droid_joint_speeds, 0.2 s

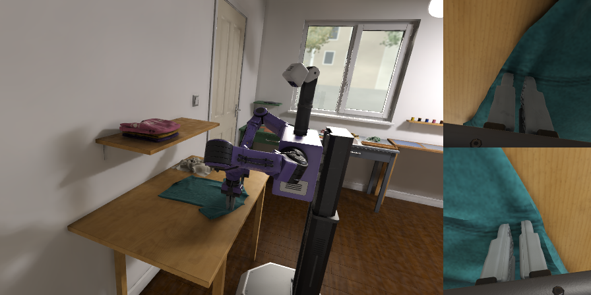R joints 115 41 47 135 66 69 153, 328 -138 14, 0 -1 -100, -99 -12 0, 12. L joints 108 37 54 134 -77 -73 22, 320 101 14, 1 -1 -100, 100 -5 1, 12. Torso joints 667. Base. Camera 90 1126 638, 27 -92 -29, -95 -30 7

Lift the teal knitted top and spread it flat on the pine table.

[-0.07, -0.11, 0.08, 0.09, -0.09, 0.02, 0.27, 0.87, 0.08, 0.10, -0.10, 0.15, -0.05, -0.01, -0.01, 0.88, 0.000, 0.000, 0.000, 0.00]
